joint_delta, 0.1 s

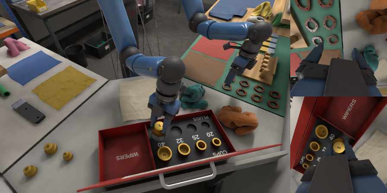R joints 10 29 93 -15 -112 60, 596 -360 122, 12 -27 -96, -97 -24 -6, 38. L joints -12 39 74 0 -113 12, 630 100 106, 0 0 -100, 0 -100 0, 94. Torso joints 615. Base. Camera 782 -570 625, -50 40 -77, 64 77 -2

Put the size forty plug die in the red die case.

R501509465503499500462 L500500501500500500500 B500500500
